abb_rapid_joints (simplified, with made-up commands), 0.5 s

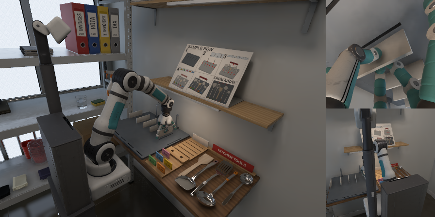R joints -10 22 105 10 48 -86, 591 121 57, 9 14 -99, 0 99 14, 2, tips 0 -10 146, 89 -29 145, 6 5 145, -6 6 145, -90 -30 145. Torso joints 609. Base. Camera -200 -707 748, 62 67 -41, 75 -66 6
MoveAbsJ [-9.5,21.7,104.8,9.6,47.5,-86.1], v10, fine, tool0;
g_MoveTo 1.6;
Set_thumb [0.0,-10.2,145.6];
Set_index [88.8,-28.6,144.9];
Set_middle [5.7,5.4,145.3];
Set_ring [-5.8,6.0,145.1];
Set_little [-89.9,-29.5,144.9];
Set_torso [608.6];
Set_base [0.0,0.0,0.0];

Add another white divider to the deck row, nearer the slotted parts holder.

MoveAbsJ [-10.1,21.9,106.7,6.9,43.8,-83.4], v30, fine, tool0;
g_MoveTo 0.0;
Set_thumb [0.0,4.6,136.0];
Set_index [89.6,-28.6,145.0];
Set_middle [-2.5,-4.2,137.5];
Set_ring [2.8,-4.2,137.1];
Set_little [-89.5,-29.5,145.1];
Set_base [0.1,-0.1,0.0];
